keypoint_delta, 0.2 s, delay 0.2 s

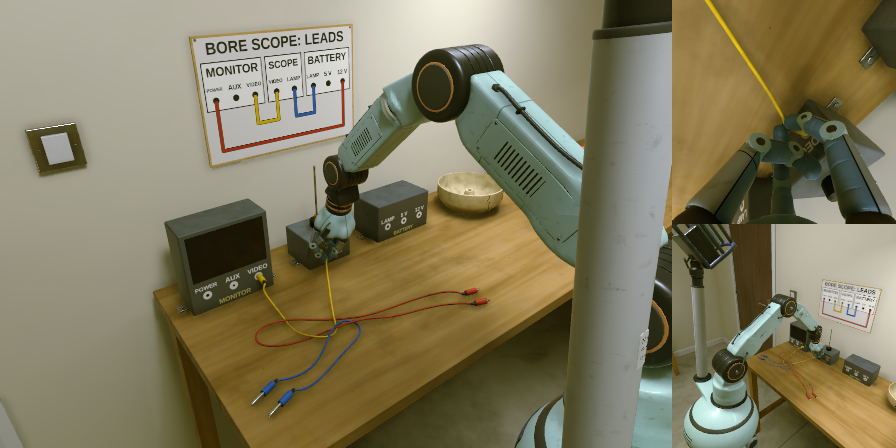R -35 579 968, -18 96 21, -58 -28 76, 13, tips 0 28 101, 9 4 145, -5 -1 143. Base. Camera 629, -1 45 89, 100 3 0

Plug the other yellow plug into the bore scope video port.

R501500499510505484489495513t500500499i512508500m488510503 B500500500
